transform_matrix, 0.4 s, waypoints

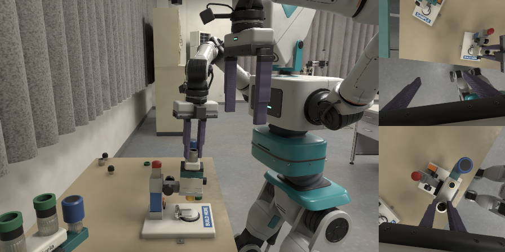R 444 93 1004, 5 -2 -100, -100 -7 -5, 30. L 400 331 1178, 0 0 -100, 0 -100 0, 128. Base. Camera 666 843 1284, -26 -94 -24, -96 27 0
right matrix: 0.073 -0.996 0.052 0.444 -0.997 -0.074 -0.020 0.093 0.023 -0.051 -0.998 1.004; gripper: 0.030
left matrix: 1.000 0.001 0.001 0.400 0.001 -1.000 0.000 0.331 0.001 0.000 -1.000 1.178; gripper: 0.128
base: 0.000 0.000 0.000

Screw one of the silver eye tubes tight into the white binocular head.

right matrix: 0.029 -0.998 0.052 0.443 -0.999 -0.030 -0.019 0.093 0.020 -0.052 -0.998 1.004; gripper: 0.048
left matrix: 1.000 0.001 0.001 0.400 0.001 -1.000 0.000 0.330 0.001 0.000 -1.000 1.178
